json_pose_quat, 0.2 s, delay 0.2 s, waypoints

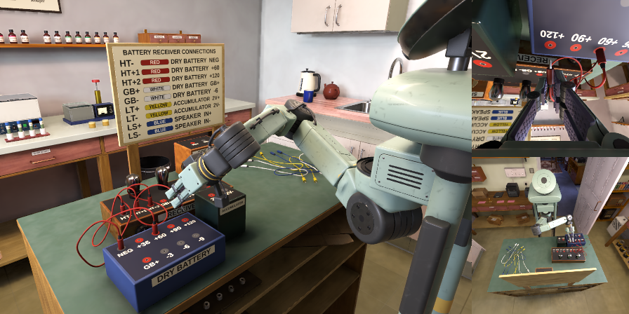R 606 264 133, 73 11 -68, -15 99 0, 11. Base. Camera 22 622 482, 68 -64 -35, -68 -73 1
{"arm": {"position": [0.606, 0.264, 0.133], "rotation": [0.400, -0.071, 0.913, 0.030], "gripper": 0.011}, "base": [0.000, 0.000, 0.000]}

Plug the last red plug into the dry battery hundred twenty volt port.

{"arm": {"position": [0.605, 0.263, 0.120], "rotation": [0.397, -0.073, 0.914, 0.031], "gripper": 0.009}}
